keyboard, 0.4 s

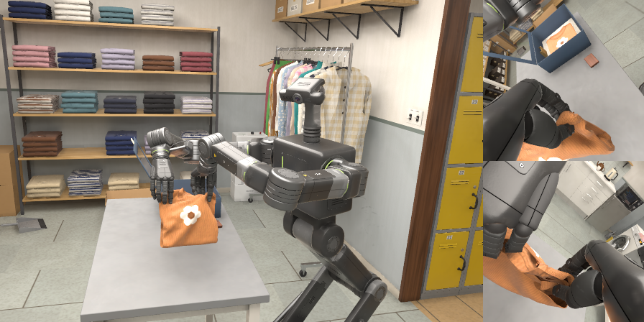R -232 486 1288, 3 100 -9, 27 -9 -96, 4, tips 15 36 125, 23 53 127, 4 55 126, -12 47 122, -28 49 109. L -98 486 1326, 2 100 -9, 34 -9 -94, 5, tips 16 -36 124, 23 -56 126, 4 -57 126, -13 -51 122, -27 -51 109. Base. Camera 713, 1 26 97, 100 -4 0

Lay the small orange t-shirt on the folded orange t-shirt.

R> d6 r31 s6 i1 q1 x4 L> d5 r31 s2 i2 q1 x5
